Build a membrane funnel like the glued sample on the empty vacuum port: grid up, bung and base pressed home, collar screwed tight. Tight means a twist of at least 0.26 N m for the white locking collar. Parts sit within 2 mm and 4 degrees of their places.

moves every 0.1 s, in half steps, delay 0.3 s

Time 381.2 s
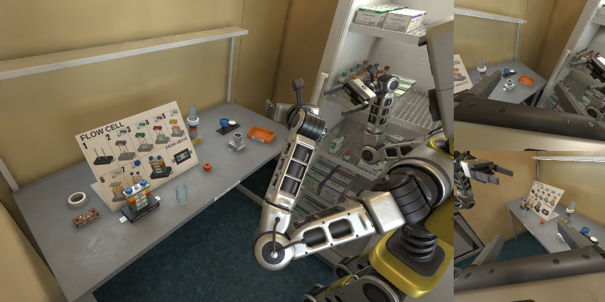C536 R604596463408531477470479593110e664649459 L551584428501523597600503498110e532626331

hold
B500500503
B500500511
B500500522
B500500534
R498500499 L499500497 B500500544
B500500553
B500500560
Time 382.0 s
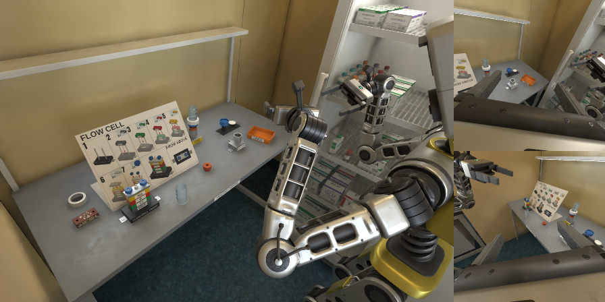C536 R598596460409531472464479591110e659649460 L547584421495523597600503505110e535626324

R499500497 B500500566
B500500572
L499500497 B500500576
B500500577
B500500577
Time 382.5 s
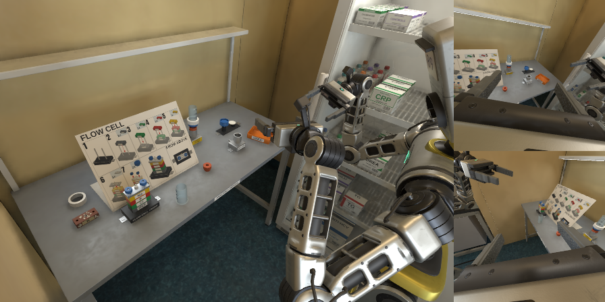C536 R578596444419531451444479580110e636649459 L538584395472523593596503528110e549626297

B500500575
B500500572
B500500568
B500500561
L499500502 B500500553
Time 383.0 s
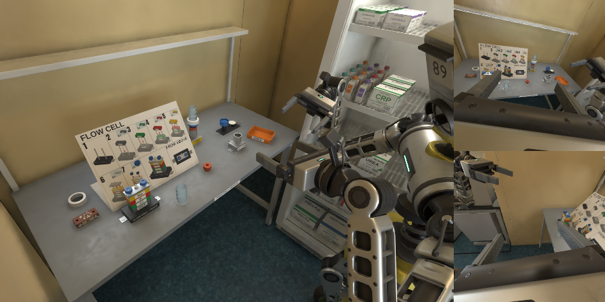C536 R559596419436531430423479560110e611649450 L535584360446523581584503555110e574626270

B500500545
B500500536
R501500503 L499500502 B500500525
B500500513
R500500504 L500500504 B502500504
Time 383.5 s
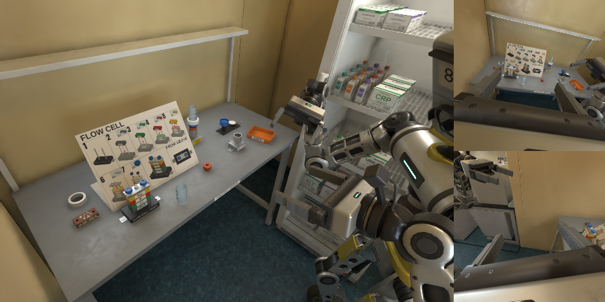C536 R551596400451531419413479544110e596649441 L538584338432523569571503570110e594626257

B509500500
B519500499
B529500500
B538500501
B547500501
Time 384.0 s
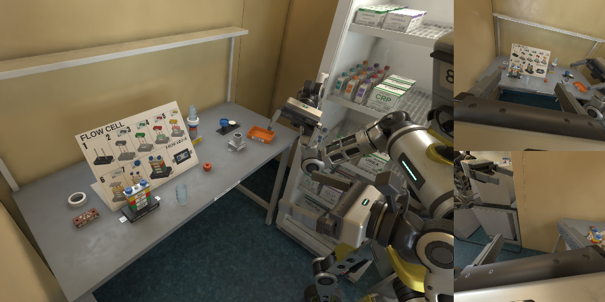C536 R547596399453531418412479543110e590649440 L536583336430523568570503572110e592626256

B554500501
B560500501
B563500501
R498500499 L498500499 B566500501
B566500501
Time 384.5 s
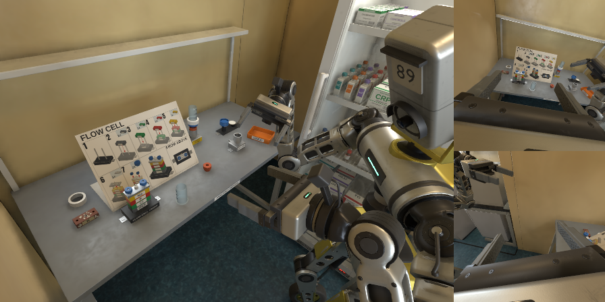C536 R520596402453531417412479542110e563649443 L509583339430523567570503572110e566626259

B565500501
B563500501
B559500501
B553500501
B546500500
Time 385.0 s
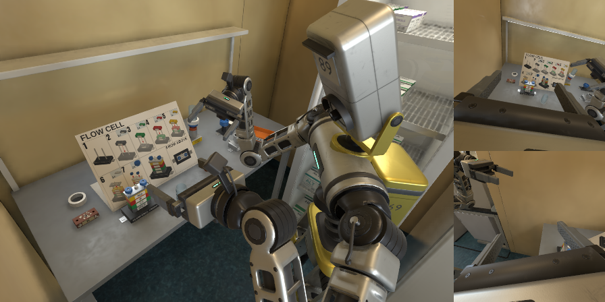C536 R483596405454531417412479542110e527649447 L473583342430523567569503572110e530626263

B537500500
B528500500
B518500501
B508500500
B502500495
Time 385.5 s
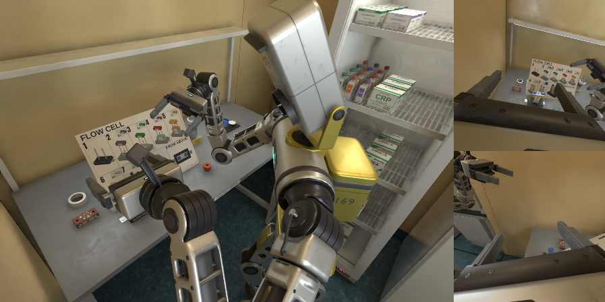C536 R459596408454531417411479542110e503649450 L449584345429523567569503572110e507626266

B500500486
B500500474
B500500463
R501500503 L499500502 B500500452
L501500503 B500500444
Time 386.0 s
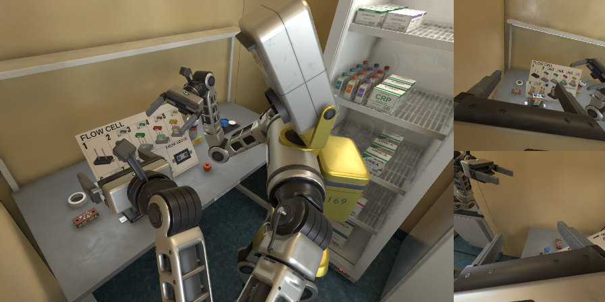C536 R459596412450531419413479545110e504649452 L446583350432523570572503569110e500626268

B500500436
L499500502 B501500430
B501500426
R499500502 B500500425
B500500424
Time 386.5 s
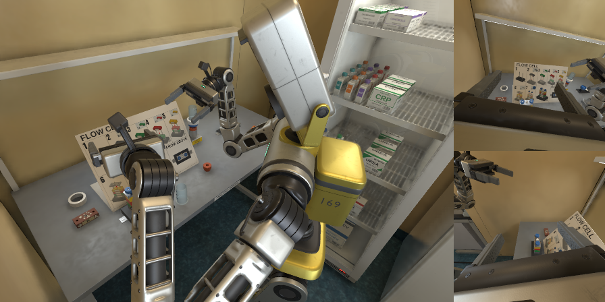C536 R469596434433531432426479564110e522649463 L442584376450523583586503551110e477626285

B500500425
B500500429
B500500434
R501500498 B500500441
B500500450
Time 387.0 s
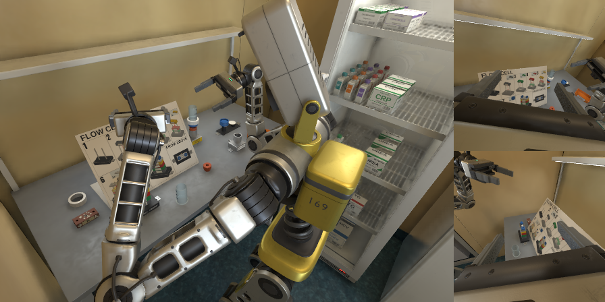C536 R489596458417531454447479582110e548649470 L446584410475523594597503525110e454626312

B500500459
L499500497 B500500469
R498500499 B500500481
hold
R497500497 L499500497
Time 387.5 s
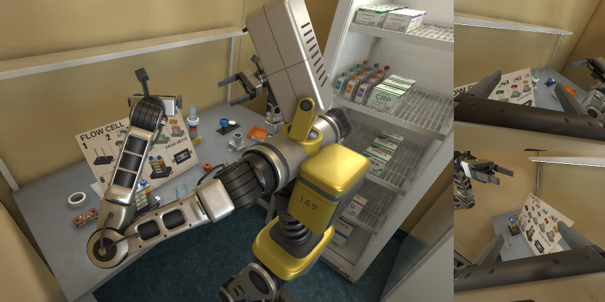C536 R505596469410531470463479590110e565649471 L454584430493523597600503507110e444626332

hold
R500500500
hold
hold
hold
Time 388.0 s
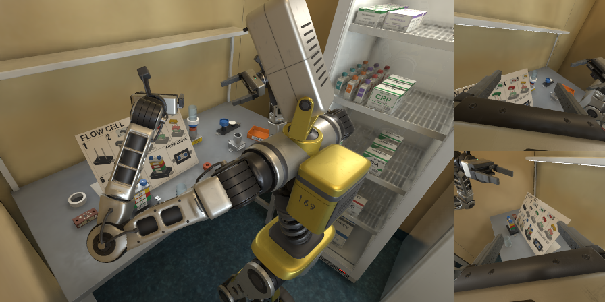C536 R505596470410531471463479591110e565649471 L455583431494523597600503506110e443626333

R494522498500502494497e521510501
R488548498500506487491e540518502
R482574496498510482500e538528489
R477592494498512478493
R474600495499512474500
R474604495500512472494
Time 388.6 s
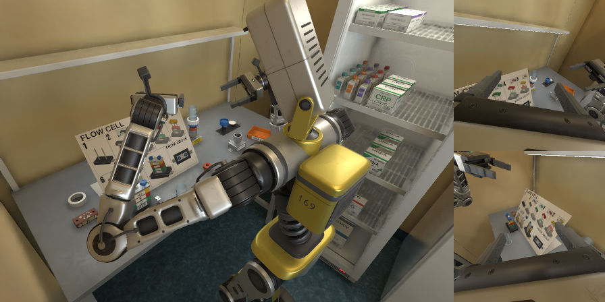C536 R503603469411537474465481592101e572653470 L455584431494523597600503506110e443626333

R475604493498512471500
R477604494497512473494
R477602494499514474500
R477602494500514472493
R475602493500512472500
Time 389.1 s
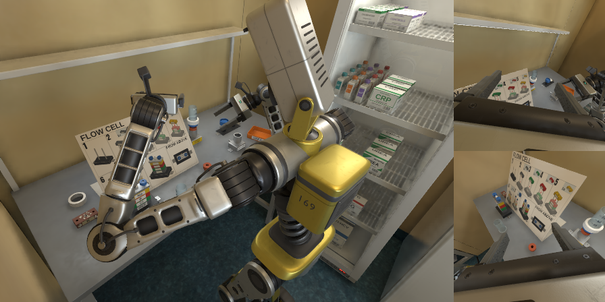C536 R496631468420558483473491596082e578660462 L455583431494523597600503506110e443626333

R477602494499512474494
R479596494499512474500
R481586495500512477500e486508474
R487568495499508485500e486512463
R493546495499504491500e489512460
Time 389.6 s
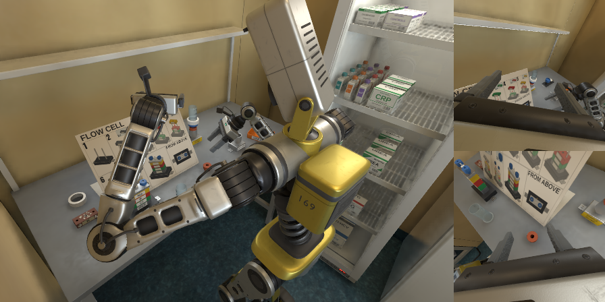C536 R490660466436576491483498599069e578664455 L455584431494523597600503506110e443626333

R498524499e494508476
R500512500
hold
hold
hold
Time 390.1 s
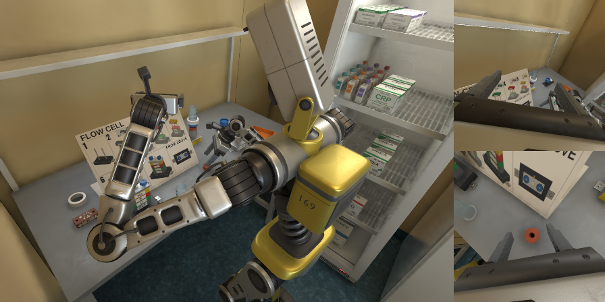C536 R487674465444583493488500599069e576666448 L455584431494523597600503506110e443626333

R500516500
R499534502
R500540500e508508477
R500532500e499508468
R500520500e498506476
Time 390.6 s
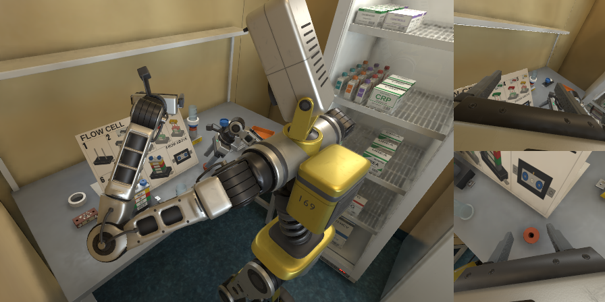C536 R487678465444583493488500599069e577667447 L455584431494523597600503506110e443626333

hold
hold
R500498500500502500460
R500500500500500500460
R500500500500500500470
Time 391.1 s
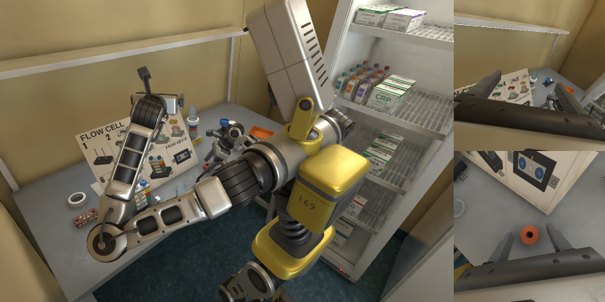C536 R487683465444583493488500599069e577668443 L455584431494523597600503506110e443626333

hold
hold
hold
R500480500
R503456503
R517438517500504500500
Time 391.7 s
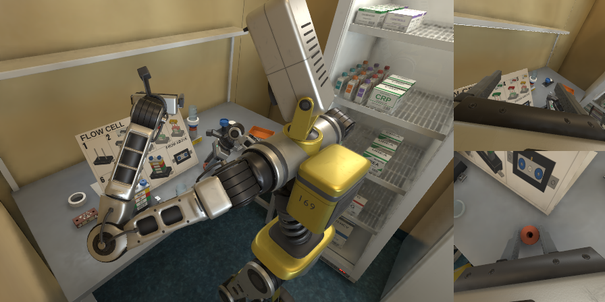C536 R487682465444583494489500599037e577668443 L455584431494523597600503506110e443626333

R533432531500510500500
R550444548500514500500
R563462561500516500500e523496530
R569472568500518500500e531496531
R571474569501520498500e531496526
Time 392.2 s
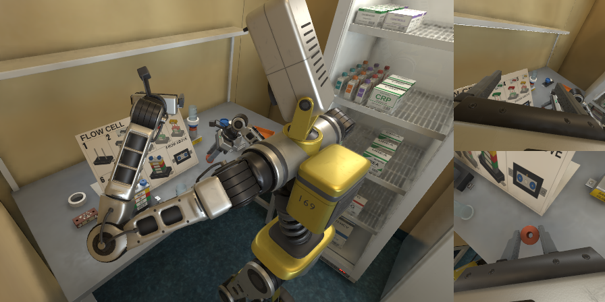C536 R492669470444583497494500600037e575667447 L455583431494523597600503506110e443626333

R571476569499520497500e529494526
R571478569500520500500
R571484569500518500500
R571492569500516500500
R569498568500516500500
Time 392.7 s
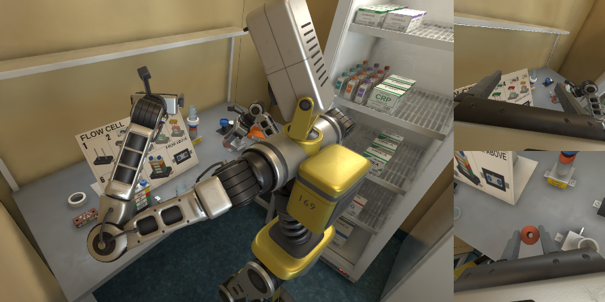C536 R511661489445583506512500599037e584665454 L455584431494523597600503506110e443626333

R563502560501514498500
R547502545501510498500
R529502530500508500500e520496509
R517502517
R508502507
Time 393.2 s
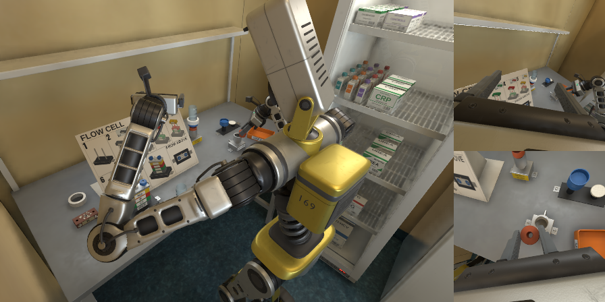C536 R530659507446583514526500597037e592664458 L455584431494523597600503506110e443626333

hold
hold
hold
R481500506
R459504513
R450510514
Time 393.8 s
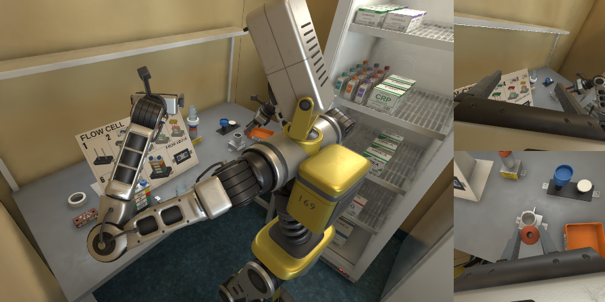C536 R533660510446583516529500596037e594664459 L455584431494523597600503506110e443626333

R455516513
R473524509
R490532503
R498530499501500498500
R502532501
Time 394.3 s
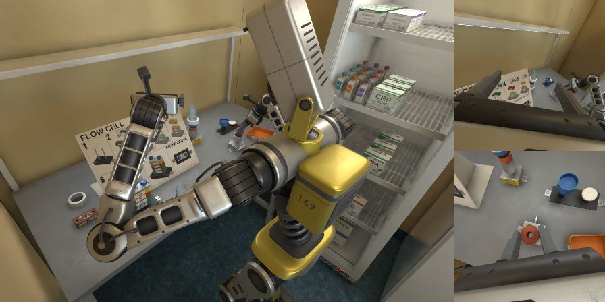C536 R523663513447583515528500596037e588663461 L455584431494523597600503506110e443626333

R502536501498500495500
R504542501496502492500
R504534500
hold
hold
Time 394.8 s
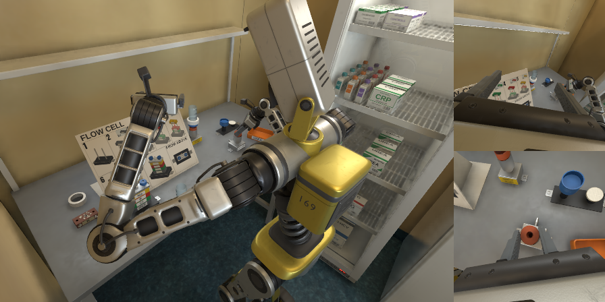C536 R522667513446583516528499596037e589664459 L455583430494523597600503506110e443626333

hold
R502520501496500494500
R502512501497500497500
R502504501498500499500
R502496501499500502500
hold
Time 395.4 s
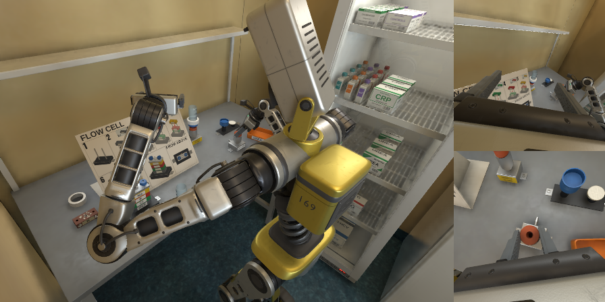C536 R522668513447583516528499596037e589664459 L455584430494523597600503506110e443626333

hold
hold
R500498500500500500519
hold
hold
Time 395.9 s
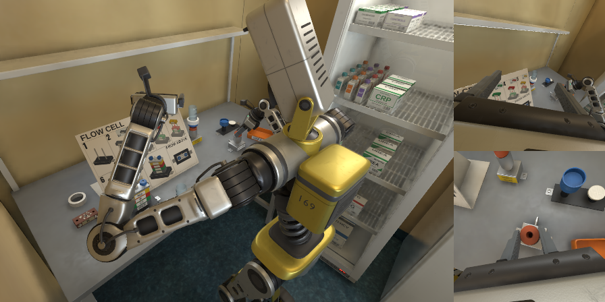C536 R522668513447583516528500596037e589664458 L454583431494523597600503506110e443626333

R500502500
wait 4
R501498498
R501494498500500500471
hold
hold
hold
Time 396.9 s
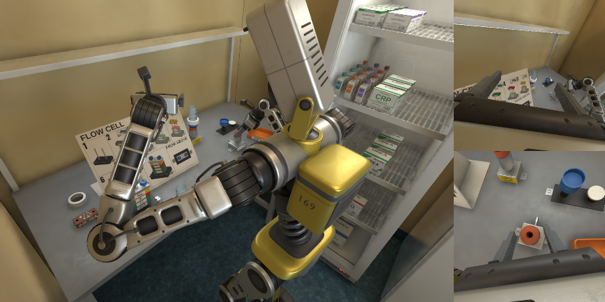C536 R522667513447583516528500596038e588664459 L455583431494523597600503506110e443626333

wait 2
R500480500
R502468501
R502480501e503494510
R502514501e512504496
R500532500
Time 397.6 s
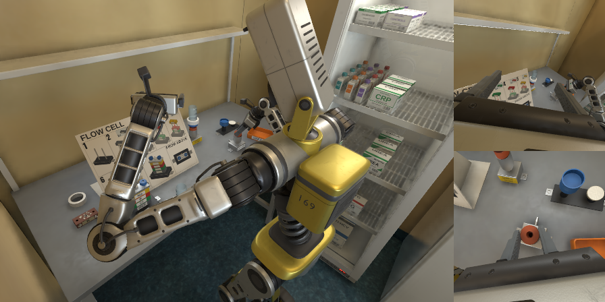C536 R522664513447583516528500596037e587663460 L454584431494523597600503506110e443626333

R502532501500502496500
R502536501498500493500
R502542501496500492500
R502536501
hold
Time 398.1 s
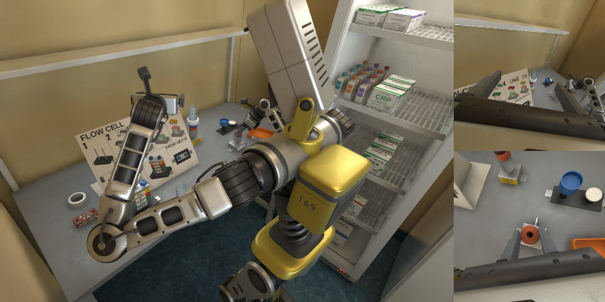C536 R522667513447583517528499596037e589664459 L455583430494523597600503506110e443626333

hold
hold
R502522501
R502512501497502497500
R502504501498502499500
R502498501497502501500
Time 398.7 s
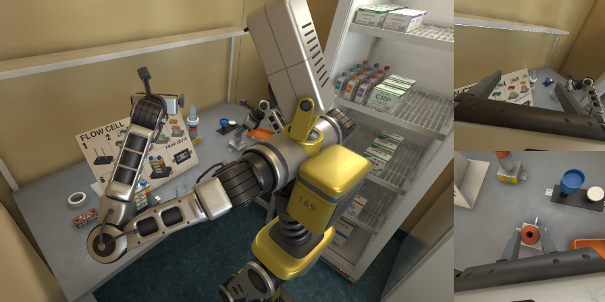C536 R522668513447583517528499596037e589664459 L455583430494523597600503506110e443626333

R502496501
hold
hold
R502496501500500500525
hold
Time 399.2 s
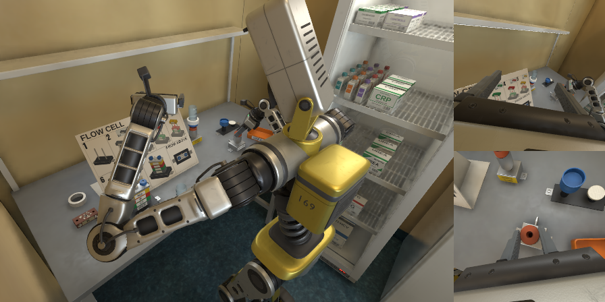C536 R522668513447583516529500596037e589664459 L454584431494523597600503506110e443626334

hold
hold
R497490503
R493472512500502500500
R483468534500508500507
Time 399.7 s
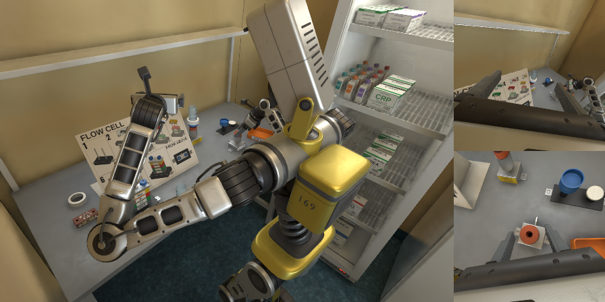C536 R523667513447583516529500596062e589664459 L455583431494523597600503506110e443626333

R469480567502514501500
R459492589501516503505
R456498597501516503500e462456546
R456500597501518503505e462452546
R459500594501518503500
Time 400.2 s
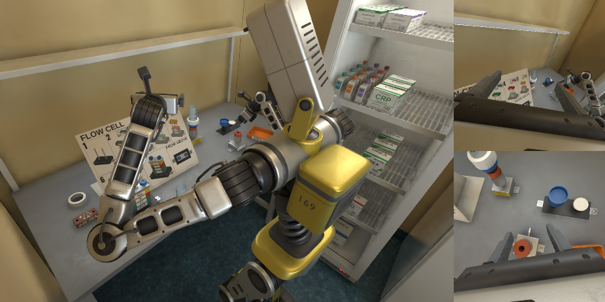C536 R516661527448583521537500593073e580657468 L455583431494523597600503506110e443626333

R466502575502514501500
R477508551502510501500
R487512529502506501500
R495512513502504501500
R499506504502502501503
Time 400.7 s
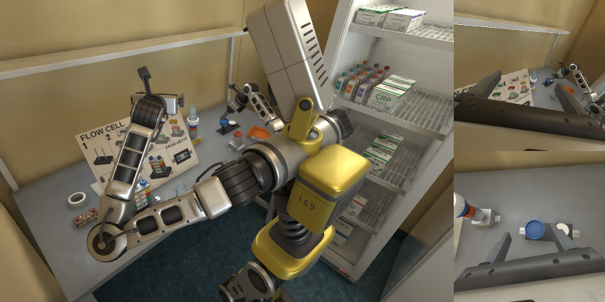C536 R506662548450582528549500587078e571645477 L455584431494523597600503506110e443626333

hold
hold
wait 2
R501522498
R501542498
R500546500
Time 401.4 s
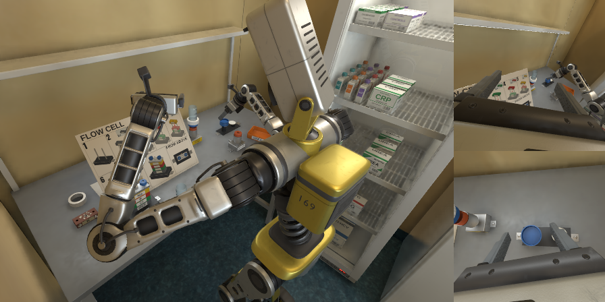C536 R506664550450582529550500586081e570645477 L455583431494523597600503506110e443626333

R500540500
R500524500
hold
R500500500
R500500500500500500460
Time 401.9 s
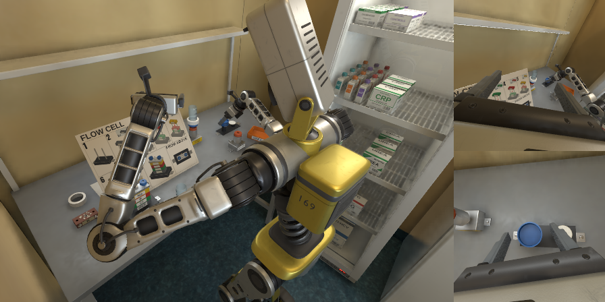C536 R506674550450582529550500586081e571648475 L455584431494523597600503506110e443626333

R500500500500500500460
R500500500500500500465
hold
hold
hold
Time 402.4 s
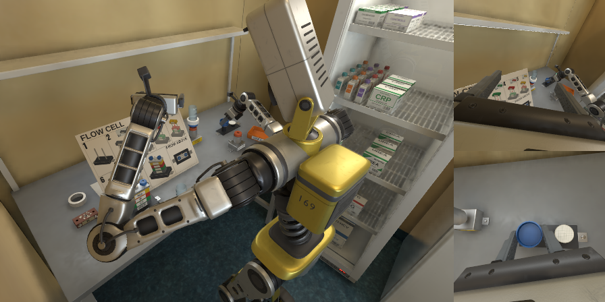C536 R506674550450582529550500586049e571648475 L455584431494523597600503506110e443626333

R500480500
R500458500
R500434500
R501420496500498500500
R510420478500492500500e507484515
R520430456500484500500
R529454434498478499500
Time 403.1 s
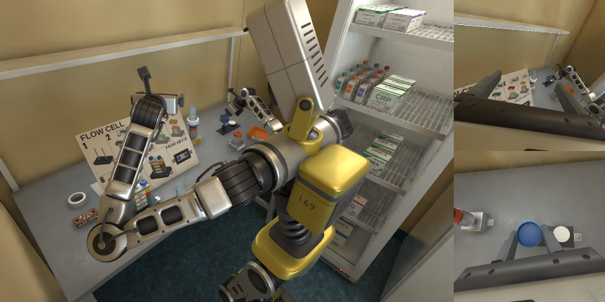C536 R506663549450581529550500586049e569644478 L455584431494523597600503506110e443626333

R534474419498474499500
R539490412498476499500
R541498413498480499500
R539502418500486500500
R534504425500490500500e533536469
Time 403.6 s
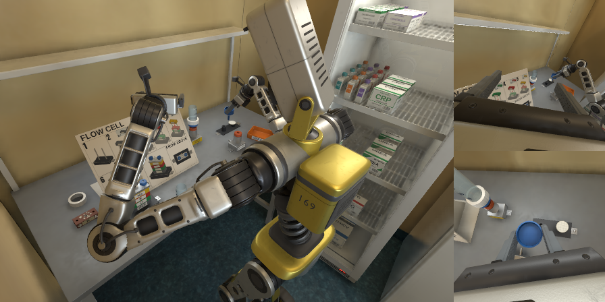C536 R513649534446581521535499594049e576650475 L455584431494523597600503506110e443626333

R526506441498492499500
R519504460498494499500
R509502480
R502502494
hold
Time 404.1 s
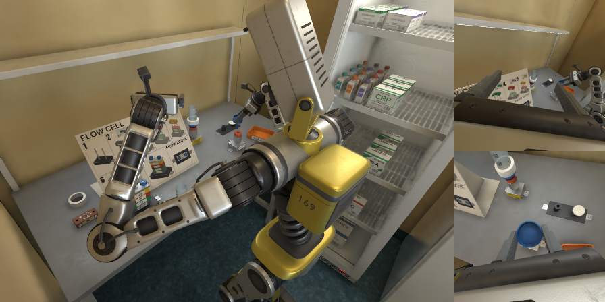C536 R522649514444582515525499597049e583658468 L455583431494523597600503506110e443626333

hold
R501514498
R501528498
R500532500499500502500
R500532500
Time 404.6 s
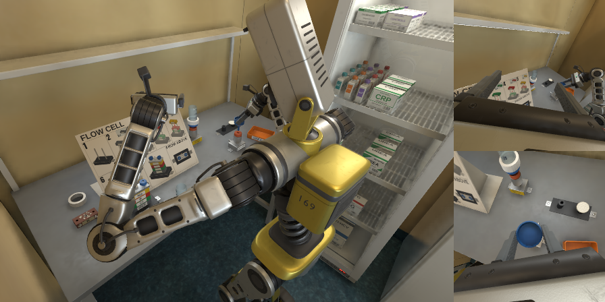C536 R523650513444582514524500597049e584659466 L455583431494523597600503506110e443626333

R500532500500500500500
R500530500499500497500
R500526500
R503524499500500496500
R503530499
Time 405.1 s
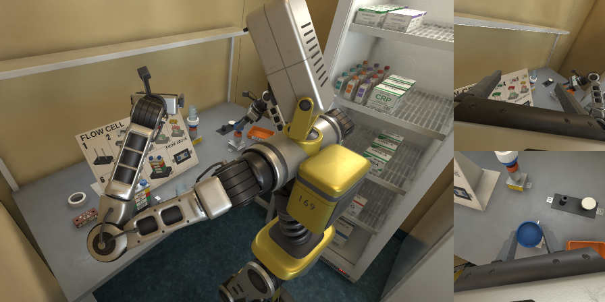C536 R523659513444582514524500597049e586662462 L455584431494523597600503506110e443626333

R502538501496500492500
R502538501
hold
hold
R502528501496500494500
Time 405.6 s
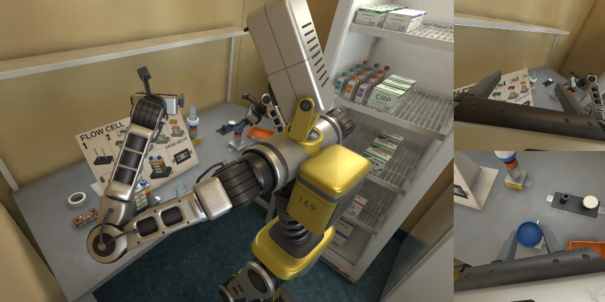C536 R523660513444581515524499597049e587662461 L455583430494523597600503506110e443626333

R502516501497500497500
R500506500
R500498500498500499500
R500496500
R500496500500500500500
hold
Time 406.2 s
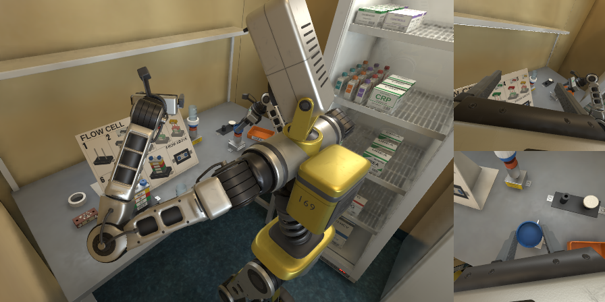C536 R523660513444582514524500597049e586662462 L455584431494523597600503506110e443626334

hold
R501496498500500500526
hold
hold
hold
R501490503
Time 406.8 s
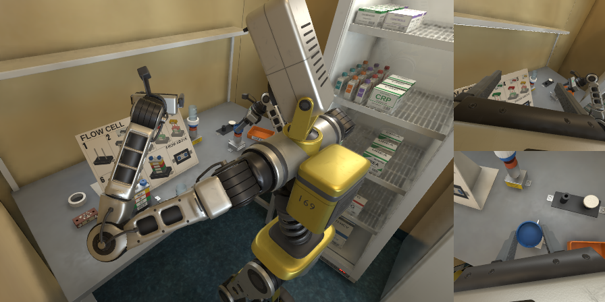C536 R522659513444582514524500597075e586662462 L455583431494523597600503506110e443626333

R500468504
R497462525500506500500
R494474557500514500497
R490496584500520500500e489472534
R490518597502524501500
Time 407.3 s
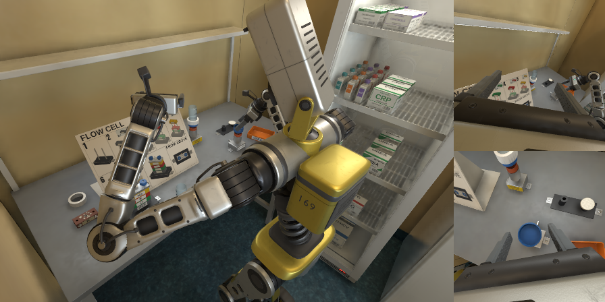C536 R522654515444581515525500597075e584659465 L455583431494523597600503506110e443626333

R491532599502526501496
R489536598502526501500
R489536600502526501500
R489536600502526501500
R491540593502524501497
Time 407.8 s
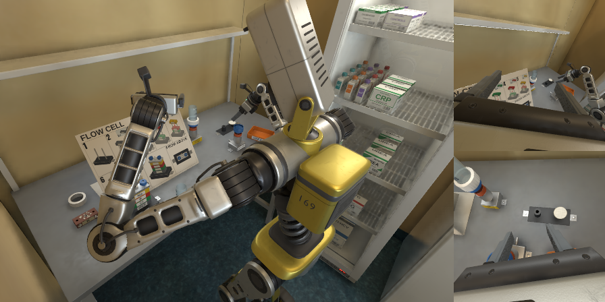C536 R520658540448581526546500589068e579652473 L455583431494523597600503506110e443626333

R491548582502522501500
R495550560502516501500
R497544531502508501500
R500532513
R499518504
